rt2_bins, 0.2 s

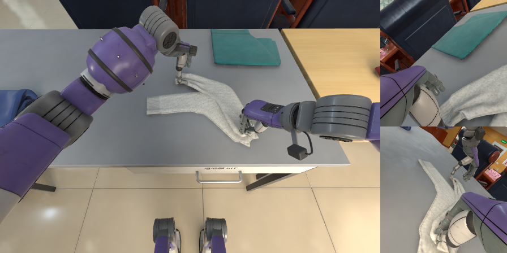R 402 -168 786, 6 5 -100, 77 63 7, 0, tips 14 41 124, 22 49 125, 4 49 126, -13 47 121. L 637 23 806, 0 0 -100, -95 30 0, 75, tips 15 -2 124, 21 -91 126, 4 -91 126, -13 -92 121. Base. Head 0 60. Camera 180 0 1191, 50 0 -87, 0 -100 0

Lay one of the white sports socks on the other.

0 128 128 128 128 128 128 255 128 128 128 128 128 128 128 128 128 128 128 128 129 128 124 128 128 128 57 128 128 128 128 128 128 128 128 128 128 128 128 128 128 128 128 128
